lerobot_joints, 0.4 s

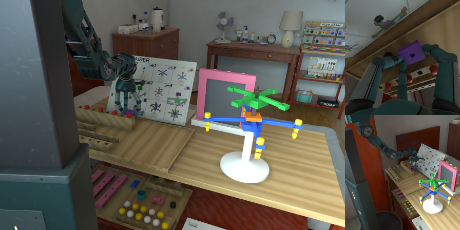R joints 10 30 57 17 -55 155, 582 -60 842, -10 4 -99, -98 -18 9, 33, tips 0 -10 152, 49 28 154, -8 4 153. Torso joints 771. Base. Camera -530 -294 1340, 91 1 -42, 3 -100 3
{"j1.pos": 10.1, "j2.pos": 30.2, "j3.pos": 56.6, "j4.pos": 16.9, "j5.pos": -55.4, "j6.pos": 155.0, "grip.pos": 22, "thumb_x.pos": 0.0, "thumb_y.pos": -9.6, "thumb_z.pos": 152.3, "index_x.pos": 48.7, "index_y.pos": 28.1, "index_z.pos": 153.6, "middle_x.pos": -7.6, "middle_y.pos": 4.4, "middle_z.pos": 153.1, "t1.pos": 770.7, "forward.pos": 0.0, "left.pos": 0.0, "turn_left.pos": 0.0}

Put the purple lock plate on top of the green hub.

{"j1.pos": 20.0, "j2.pos": 24.7, "j3.pos": 80.8, "j4.pos": 18.8, "j5.pos": -74.9, "j6.pos": 155.0, "grip.pos": 12, "thumb_x.pos": 0.0, "thumb_y.pos": -8.6, "thumb_z.pos": 151.9, "index_x.pos": 40.0, "index_y.pos": 22.9, "index_z.pos": 153.5, "middle_x.pos": -5.1, "middle_y.pos": 2.7, "middle_z.pos": 151.8, "t1.pos": 770.8, "forward.pos": 0.0, "left.pos": 0.0, "turn_left.pos": 0.0}
